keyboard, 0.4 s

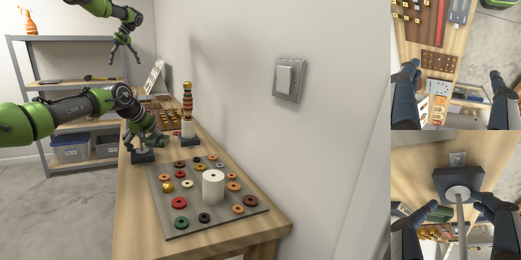R -189 339 714, -14 91 39, -94 -1 -33, 63, tips 0 -43 143, 12 35 145, -12 40 144. L -387 85 1256, 0 100 0, -92 0 -40, 126, tips 0 75 145, 12 -74 147, -12 -74 147. Base. Camera 383, 0 36 93, 100 0 0

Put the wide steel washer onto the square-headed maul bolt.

R> r1 w1 z16 index 0 10 -1 middle 0 2 1 L> f1
